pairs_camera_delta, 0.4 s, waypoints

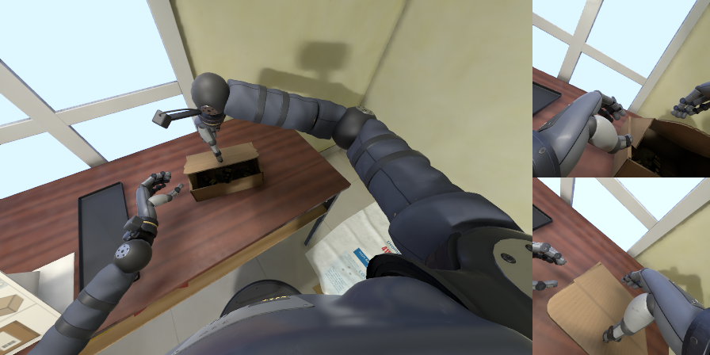R -162 -89 556, 5 66 75, -52 -62 58, 96, tips 15 -10 123, 21 103 125, 4 103 125, -13 104 122, -28 102 103. L -288 12 570, 50 -51 71, 79 61 -12, 37, tips 15 -21 125, 21 -72 125, 4 -72 125, -12 -73 122, -28 -74 109. Base. Head -16 54. Camera 1407, 0 -59 -81

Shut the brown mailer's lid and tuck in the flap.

R: position x=-2 y=+17 z=+6 rotation rx=+0.2 ry=-0.4 rz=-0.2 thumb thumb_x=+2 thumb_y=+3 thumb_z=+0 middle middle_x=+0 middle_y=+0 middle_z=+0 ring ring_x=+0 ring_y=+0 ring_z=+0 little little_x=+0 little_y=+0 little_z=+0 | L: position x=-2 y=-3 z=+14 rotation rx=+7.0 ry=-1.2 rz=+16.0 grip=-1 thumb thumb_x=+0 thumb_y=+0 thumb_z=+0 index index_x=+0 index_y=+1 index_z=+0 middle middle_x=+0 middle_y=+1 middle_z=+0 ring ring_x=+0 ring_y=+0 ring_z=+0 little little_x=+0 little_y=+0 little_z=+0 | base forward=+0 left=+0 turn_left=+0.0
